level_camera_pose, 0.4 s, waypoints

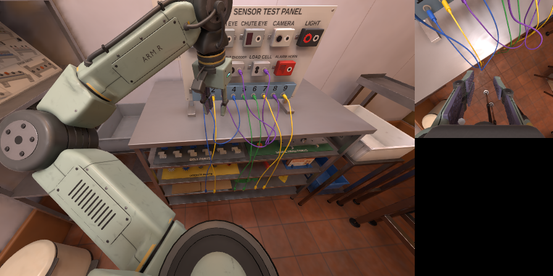R 27 245 381, 11 98 17, 88 -2 -47, 40. Base. Head 10 45. Camera 1313, 0 71 71, 100 0 0
R507561345511598517588498453040 B500500500 E500500

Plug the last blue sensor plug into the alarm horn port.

R509587333506599508559503419040
